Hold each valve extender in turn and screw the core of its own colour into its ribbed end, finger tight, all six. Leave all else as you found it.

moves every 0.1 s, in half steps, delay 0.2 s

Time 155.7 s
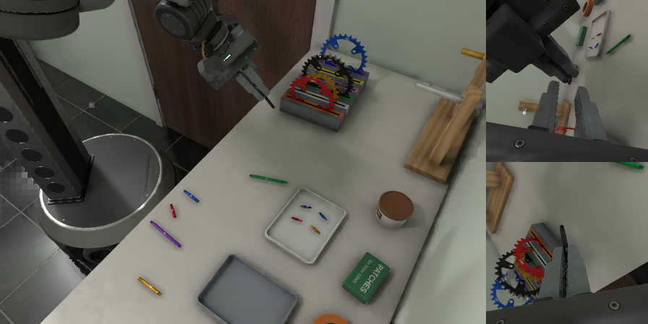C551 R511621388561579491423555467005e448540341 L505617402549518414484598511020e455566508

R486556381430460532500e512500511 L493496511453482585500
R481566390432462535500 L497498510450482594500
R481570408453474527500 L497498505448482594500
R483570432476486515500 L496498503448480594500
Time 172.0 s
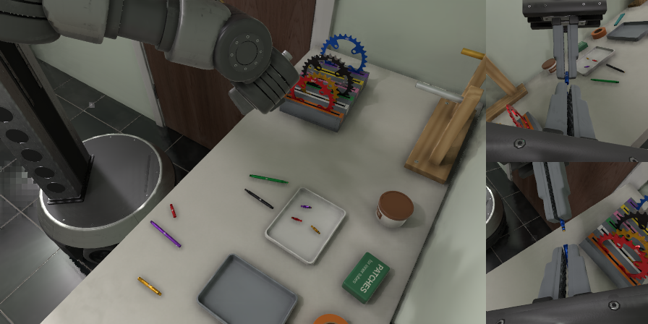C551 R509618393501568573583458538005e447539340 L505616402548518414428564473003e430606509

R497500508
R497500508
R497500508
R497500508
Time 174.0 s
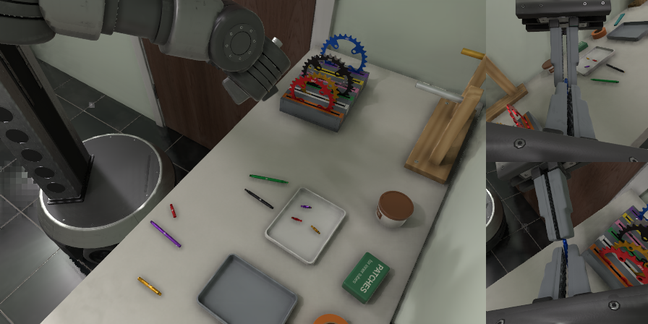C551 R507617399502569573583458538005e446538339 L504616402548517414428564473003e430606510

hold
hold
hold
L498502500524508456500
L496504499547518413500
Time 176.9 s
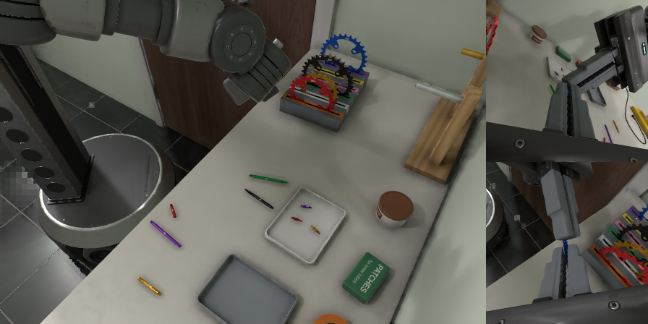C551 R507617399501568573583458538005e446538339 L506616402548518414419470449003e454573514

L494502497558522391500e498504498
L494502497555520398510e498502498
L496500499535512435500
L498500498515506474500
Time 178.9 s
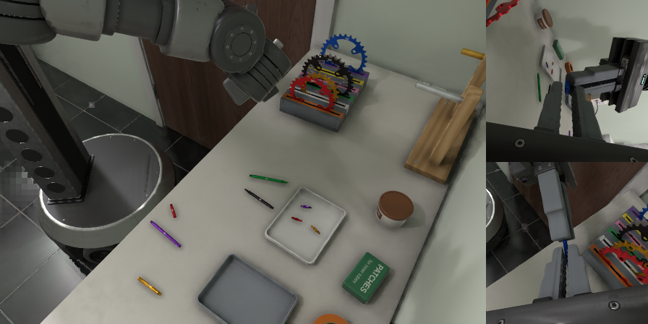C551 R507617399501568573583458538005e446538339 L506617402548518414468412464013e443594517

L498500500440478607500
L498500500442478607500
L500500500442478607500e466524474
L500498500442478607500e484510484
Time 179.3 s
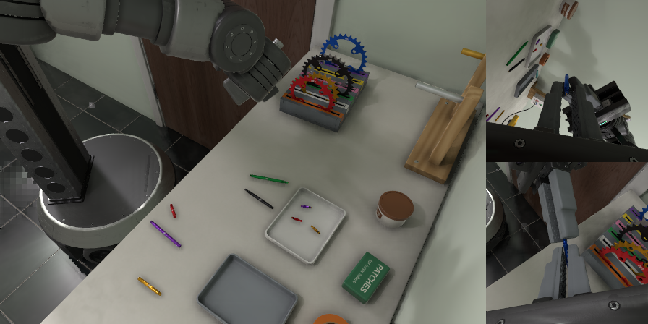C551 R507617399501568573583458538005e446538339 L505617402548517414552415512013e433604511

L500500500442480607500e498502498
L500498500440480607500e502498502
L500500502440478609500e502500502
L500500500440478609500e498500500
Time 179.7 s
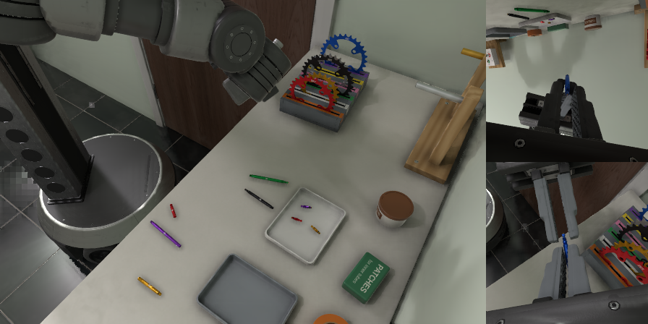C551 R507617399501568573583458538005e446538339 L505617402548517414588486546013e431605510

L500500500442478607500e500500500
L500498500440478609500e502498502
L500498500440478609500e502500502
L500500500442480607500e500500500
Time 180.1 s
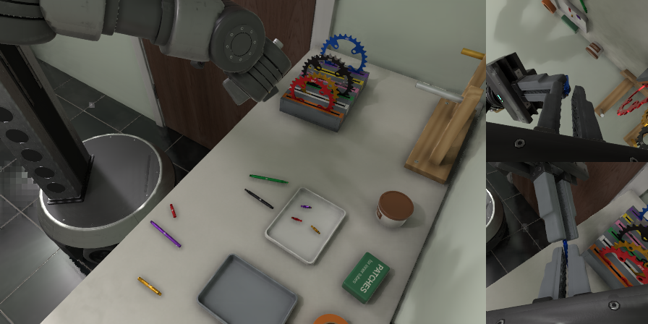C551 R507617399501568573583458538005e446538339 L505617402548517414557568546013e431605510

L498500500442480607500e498500498
L500500502442478607500e500498502
L500500500440478609500e500500500
L500498500440478609500e500502500
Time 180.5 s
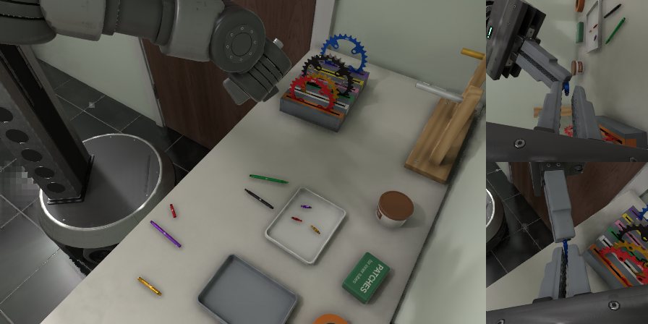C551 R507617399501568573583458538005e446538339 L505617402548518414494598517013e431605510

L498498500443480603487e498502498
L500500500465488565500
hold
L500500500499498504500e503500504
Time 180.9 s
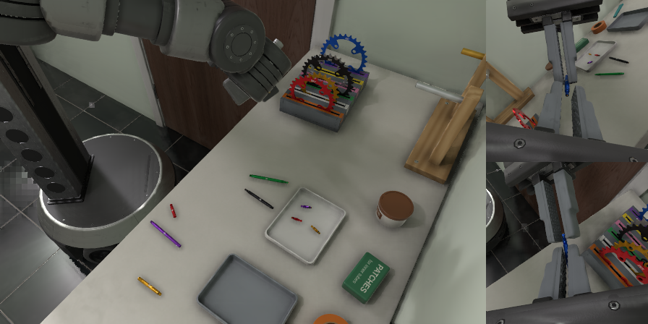C551 R507617399501568573583458538005e446538339 L506617402548518414429565474008e430605509

Le503500506
hold
hold
hold
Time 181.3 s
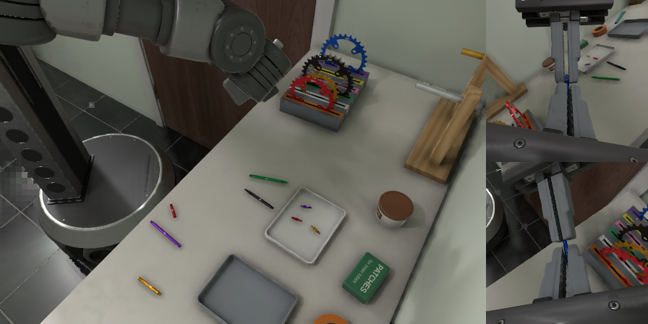C551 R507617399501568573583458538005e446538339 L506617402548518414428564473003e431605509

L498498500522510457500
L498498500547518413500
L500498500558522393500e543466531
L500500500558522393500
L500500500558522393500
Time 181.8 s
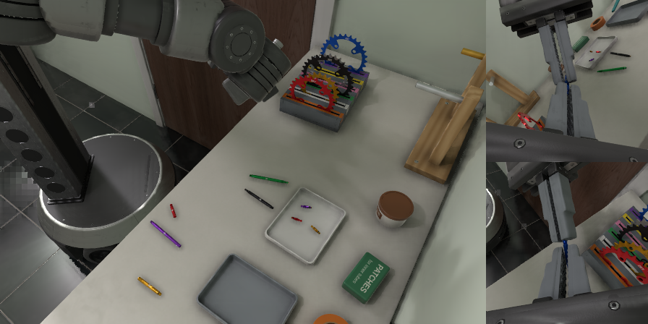C551 R507617399501568573583458538005e446538339 L505617402548518414449586489003e433604512

L498500500558522395500e541456517
L498498500558522393500
L500498500560522391500e537448507
L498500500558522393500
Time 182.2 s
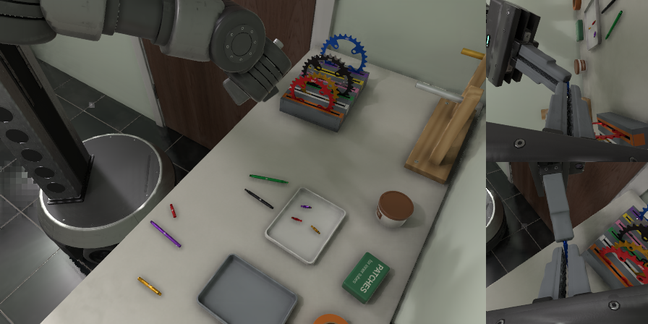C551 R507617399501568573583458538005e446538339 L506617402548517414533587536003e444593517

L498500500558522393500e532446496
L498500500560522393500
L500500500560522393500
L500500500558522393500e522446481
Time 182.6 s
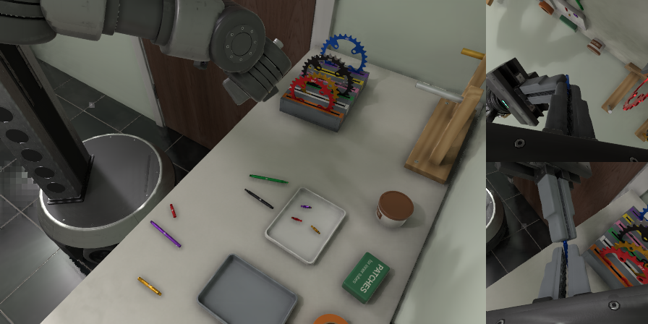C551 R507617399501568573583458538005e446538339 L505617402548517414584518551003e450582516

L498500500558522391500e516456482
L498498500558520393500e507478491
L498500500558520395500e500498500
L500500500560522393500e500500500
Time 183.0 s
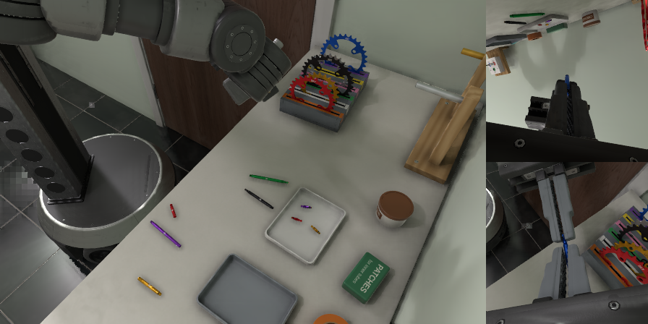C551 R507617399501568573583458538005e446538339 L506617402548517414572436527003e453574513

L500500500560522391500e500498500
L500500500558522391500e500500500
L498500500558522393500e500500500
L498500500558522391500e500500500
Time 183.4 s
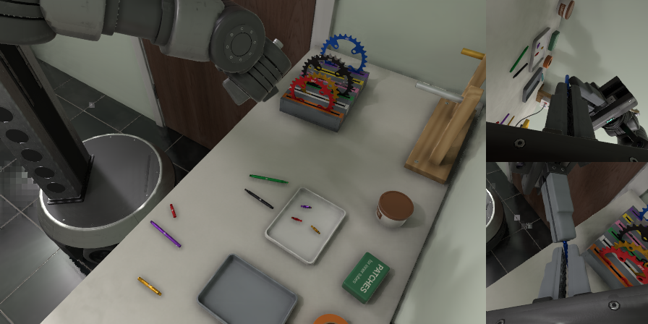C551 R507617399501568573583458538005e446538339 L506617402548518414515402488003e453574513

L498498502558522391500e500500500
L500500500558522393500e498504502
L500498500560522391500e500498500
L498500500558522391500e500500500
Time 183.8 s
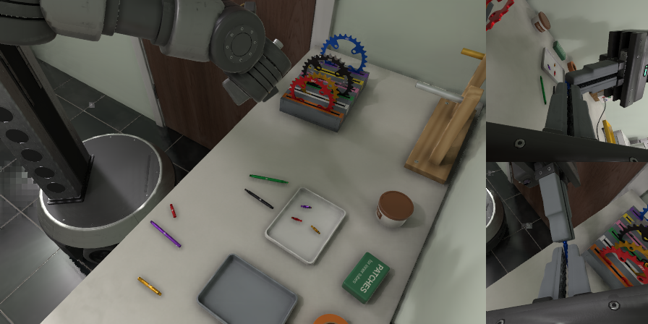C551 R507617399501568573583458538005e446538339 L506617402548517414442432454003e453574513

L498500500558522391500e502498498
L500500500560522391500e500500500
L500498500555520400510e500498500
L498498502535514435500
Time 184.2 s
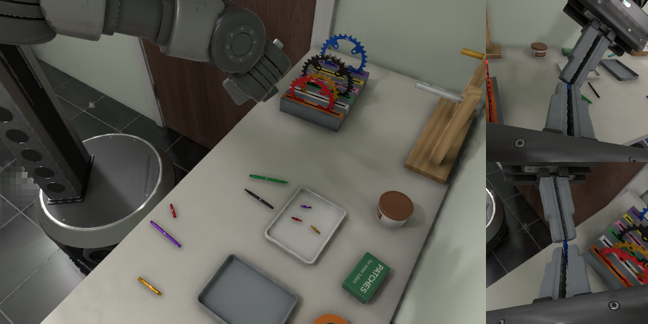C551 R507617399501568573583458538005e446538339 L506617402548517414414525456003e453574513

L498500500
hold
hold
L500500502500500500500
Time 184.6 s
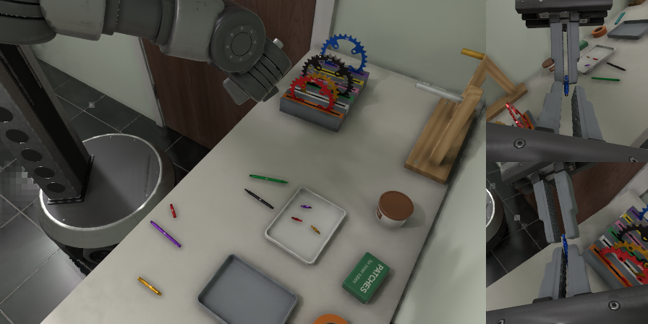C551 R507617399501568573583458538005e446538339 L505617402548518414428564473013e453573513

hold
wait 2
L500500500476492544500
L500500500453482587500
L500500502442478607500
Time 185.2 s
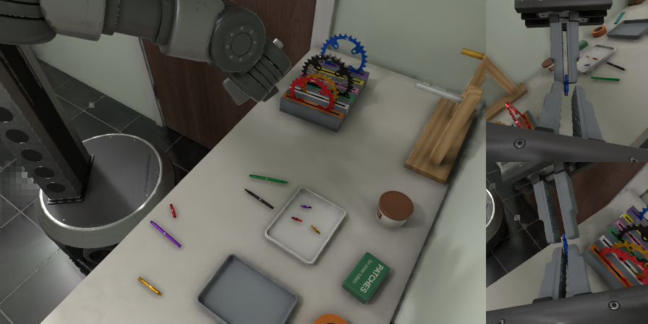C551 R507617399501568573583458538005e446538339 L505617402548518414428564473013e453573513

L500498500440478607500
L500498500442478607500
L500498500442478607500
L500498502442478607500
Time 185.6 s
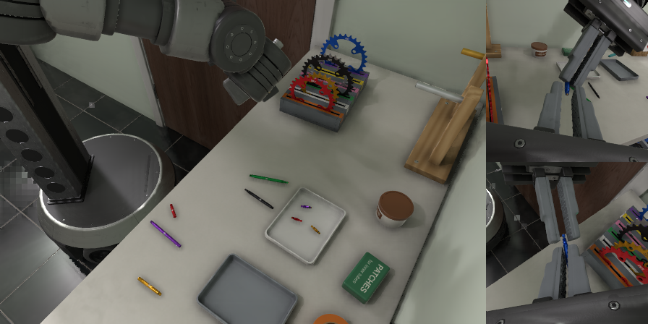C551 R507617399501568573583458538005e446538339 L506617402548517414414491450013e450583516

L498500502442480607500
L500500502442480607500
L500500500442478607500
L500500500442478607500
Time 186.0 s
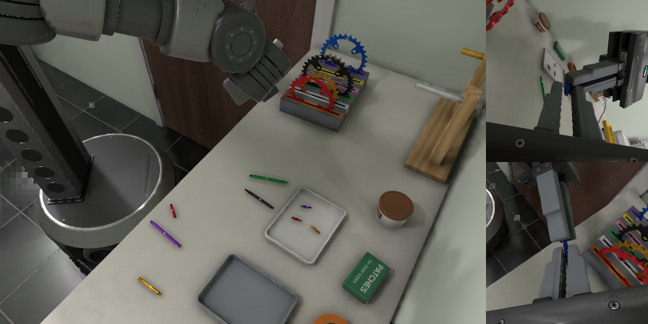C551 R507617399501568573583458538005e446538339 L505617402548517414468412464013e441596516

L498500498442478607500
L500500500442478609500
L500498500440478609500e468522476
L500500500440478607500e484512486
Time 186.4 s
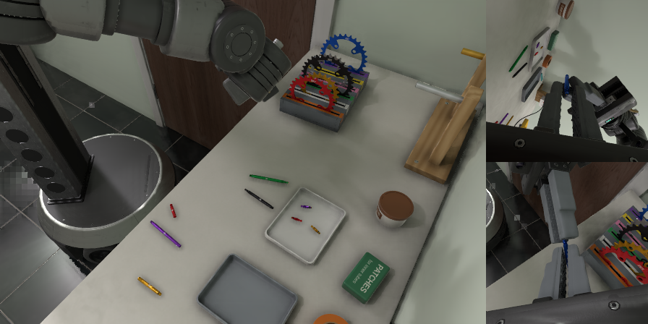C551 R507617399501568573583458538005e446538339 L506617402548517414543410506013e433604511

L500500500442478607500e495504497
L500498502442478607500e500500500
L500496500440478609500e502498502
L498500500440480609500e500500500
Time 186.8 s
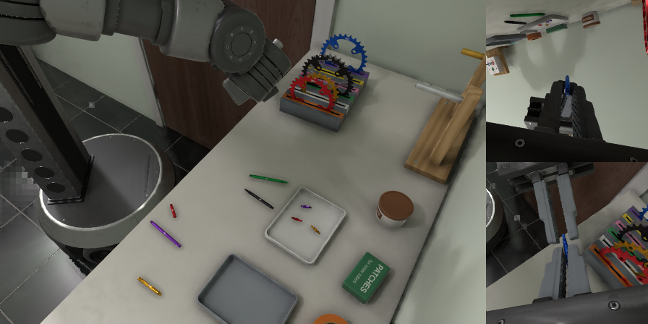C551 R507617399501568573583458538005e446539339 L506618402548517414584465540013e431605509

L500500500440480609500e500500500
L500500500442478607500e502498502
L500498500442478607500e502498502
L500500502442478607500e500500502
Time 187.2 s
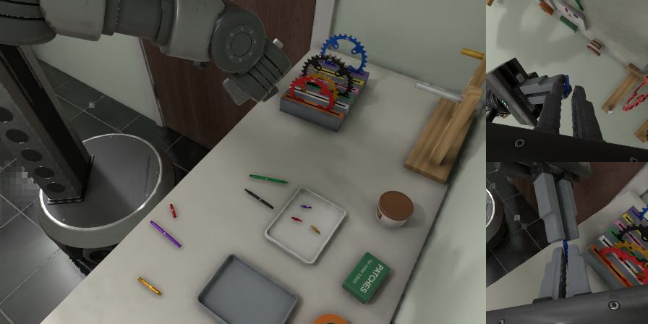C551 R507617399501568573583458538005e446538339 L506617402548517414565559548013e431605509

L500500502440478609500e498500500
L500500500440478607500e500500500
L498500500440478607500e502500500
L498500500442480607500e502500500
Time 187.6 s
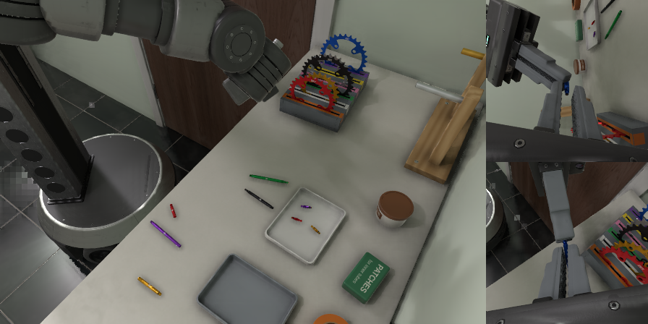C551 R507617399501568573583458538005e446538339 L506617402548518414504597522013e431605510

L500498500445480600487e500500498
L500498500463486566500
L500500500485496526500
hold
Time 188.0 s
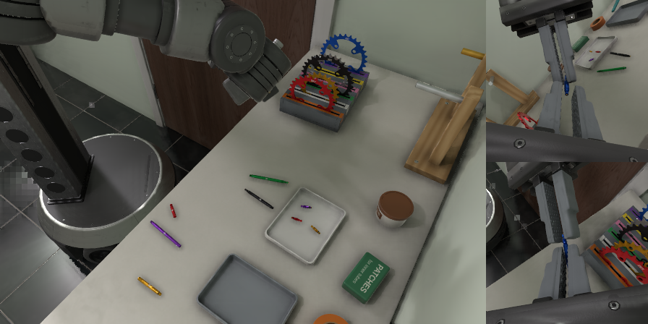C551 R507617399501568573583458538005e446538339 L506617402548518414435573479013e431605509

hold
hold
L500500502524508456500
L500498500547516413500e534476530
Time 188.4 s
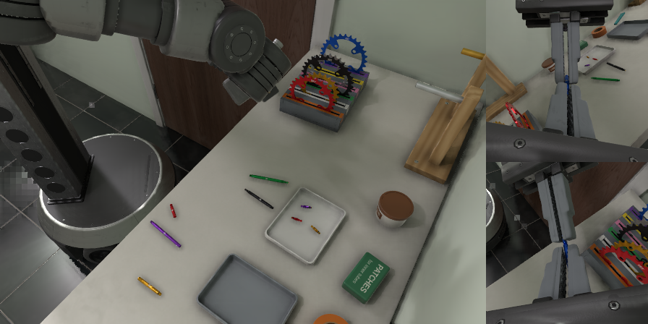C551 R507617399501568573583458538005e446538339 L506617402548517414428564473003e430605509

L500498500558520393500
L500500500560522391500
L500500500558522393500e541458521
L500500500558522393500
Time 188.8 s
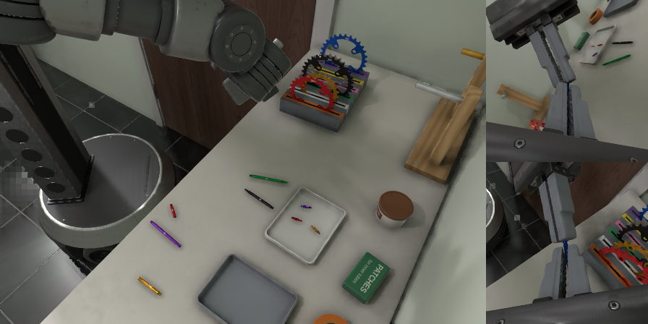C551 R507617399501568573583458538005e446538339 L506617402549517414466594500003e436602513

L500500500560522393500
L498500500558520393500e535452507
L500498500558522393500
L500498500558522395500
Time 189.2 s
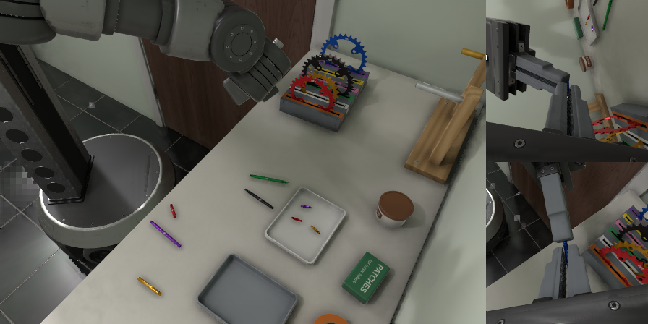C551 R507617399501568573583458538005e446538339 L506617402548517414542581540003e443593517

L500498500560522393500e529446490
L498500500558522391500
L498500500558522391500e521446479
L498500498558520391500e513458480
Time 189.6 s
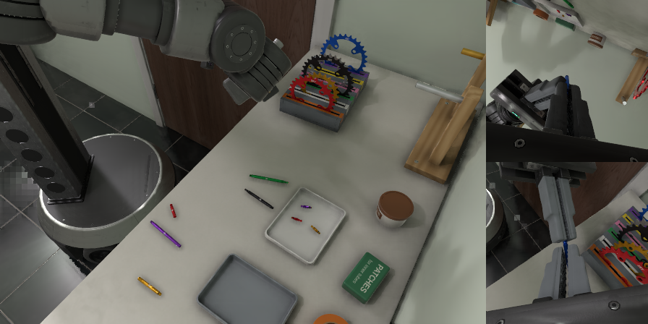C551 R507617399501568573583458538005e446538339 L506617402548517414586508550003e450582516

L500498500558520393500e507480491
L500498500560522393500e504494497
L500498500558522393500e500498500
L498500500558522393500e500500500
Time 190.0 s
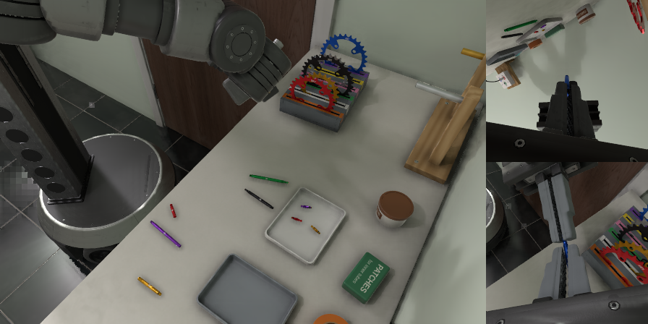C551 R507617399501568573583458538005e446538339 L506617402548517414559421517003e453574513

L498500500558522391500e498506502
L498500500558522391500e500500500
L498500500558522391500e500500500
L498500500560522391500e500500500
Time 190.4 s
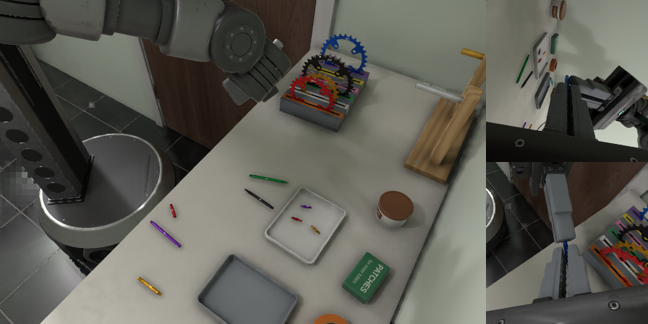C551 R507617399501568573583458538005e446538339 L506617402548518414486405473003e453574513

L500500500558522393500e500502500
L500500500558522391500e500498498
L498500500558522391500e500500500
L500500500558522393500e498504502
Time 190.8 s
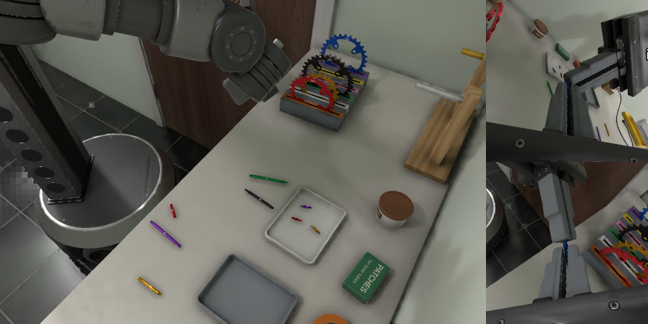C551 R507617399501568573583458538005e446538339 L506617402548518414429450450003e453574513

L500500500558522393500e498502502
L500500500555520400510e501496496
L498500500535512435500
L498500500514506472500
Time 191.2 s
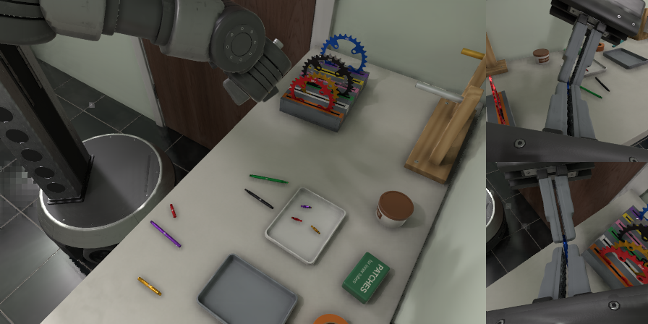C551 R507617399501568573583458538005e446538339 L506617402548517414418544463003e453574513

hold
hold
hold
L500500502478490543500
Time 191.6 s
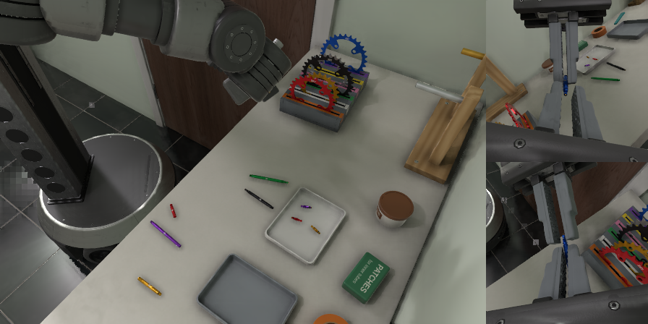C551 R507617399501568573583458538005e446538339 L505617402548517414428564473013e453573512

L500500500453482587500
L500500502442478607500
L500498500440480609500
L500498502442480607500
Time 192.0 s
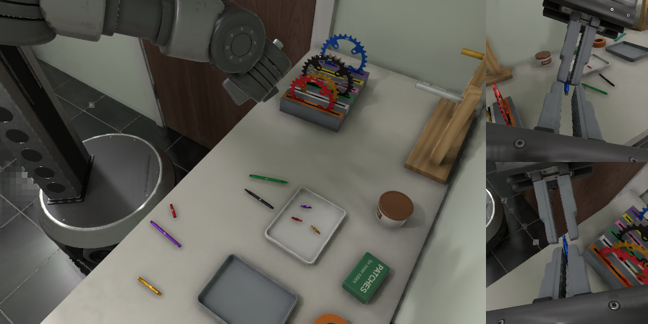C551 R507617399501568573583458538005e446538339 L506618402548518414413514454013e451580515

L500500500442478607500
L500500500442478609500
L500500500440478609500
L500498502442478607500
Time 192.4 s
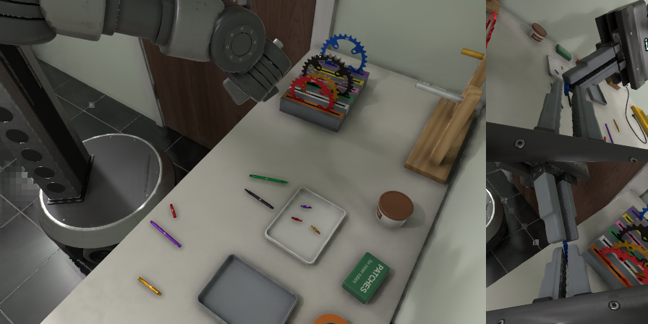C551 R507617399501568573583458538005e446538339 L506617402548518414443432454013e445591517

L498500502442478607500
L500498500442478607500
L500500498442478607500
L500500500440478609500
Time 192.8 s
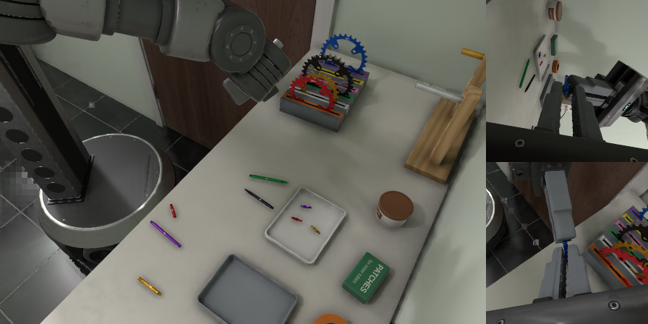C551 R507617399501568573583458538005e446538339 L506617402548517414506402483013e439598515

L498500500442480607500e469522478
L500500500442478607500e486508490
L500498500442478605500e498500498
L500498502440478609500e498500500
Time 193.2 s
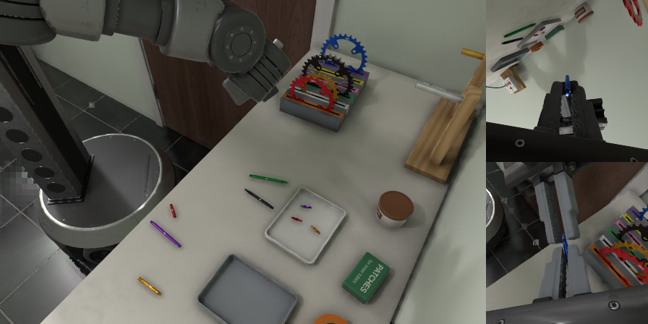C551 R507617399501568573583458538005e446538339 L506617402548517414577445532013e431605509

L498500500440480609500e498502500
L500500500440480609500e502500500
L500500500442478609500e500500500
L500498500442478609500e500498502
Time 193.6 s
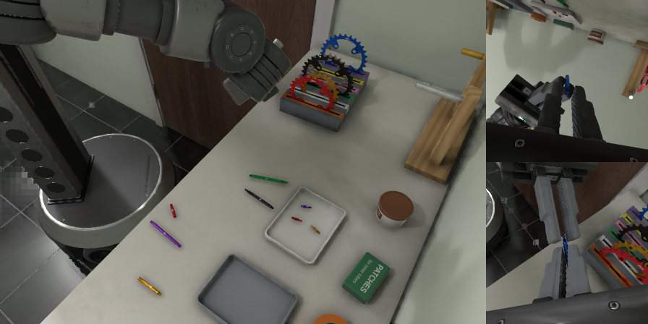C551 R507617399501568573583458538005e446538339 L505618402548517414584519551013e431605509

L498498500442478607500e500500500
L500500502440478607500e500500502
L500500502440478607500e502498502
L500500500442478607500e502498500
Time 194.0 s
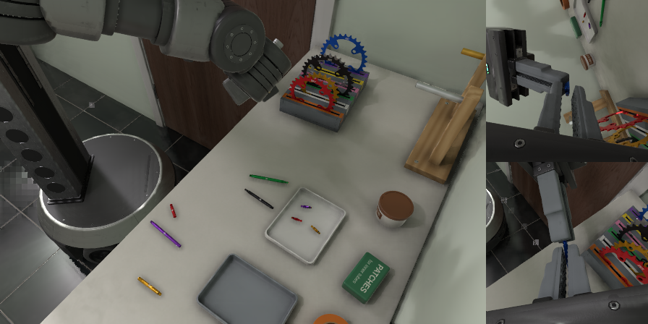C551 R507617399501568573583458538005e446538339 L506617402548517414523592532013e431605509

L500498500440480609500e500500498
L498500500440480609500e500502498
L500500500445480600487e500502500
L500500500466486563500
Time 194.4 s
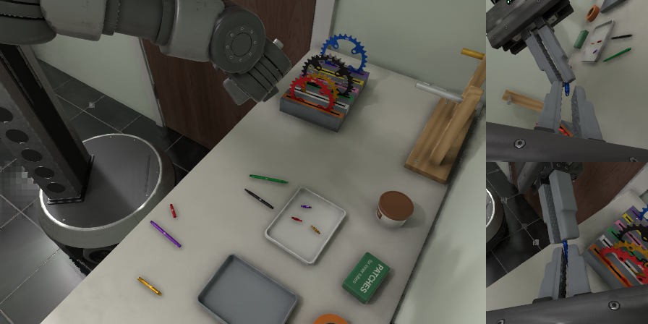C551 R507617399501568573583458538005e446538339 L506617402548517414456590494013e431605509

L500498500487494524500
hold
L500498500500500500500
hold
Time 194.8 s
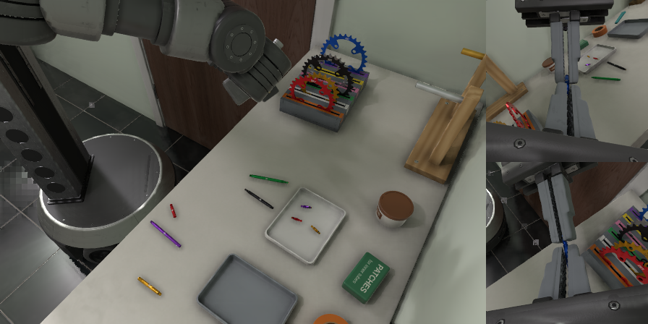C551 R507617399501568573583458538005e446538339 L506617402548518414428564473003e430606509

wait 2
L498500500522510457500
L498500500547518413500e536474529
L500500500558522393500
L500500502558522395500
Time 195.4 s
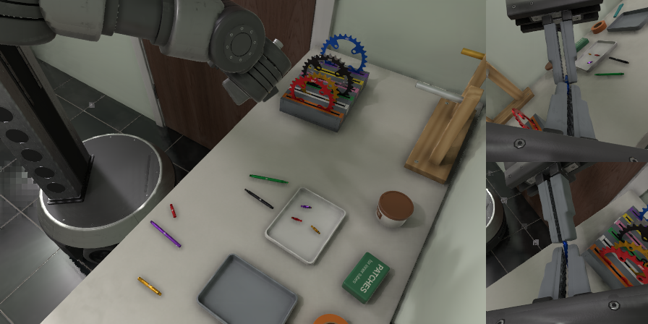C551 R507617399501568573583458538005e446538339 L506617402548517414449586489003e434603512

L498500500558522393500e541460521
L498498500558522393500
L500498500558522393500
L500500500558522393500e535452505
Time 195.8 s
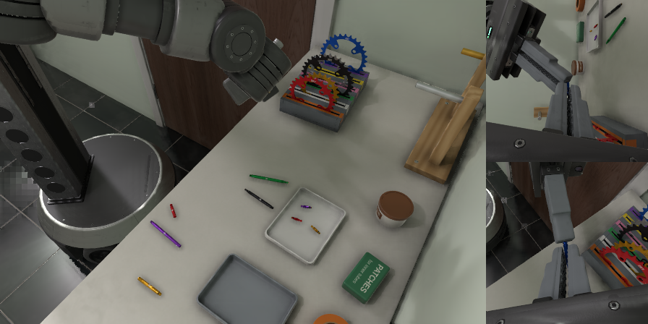C551 R507617399501568573583458538005e446538339 L506617402548517414524592532003e442595516

L500500500560522391500
L498500500560522391500
L498500500558522393500e527446490
L498500500558522393500
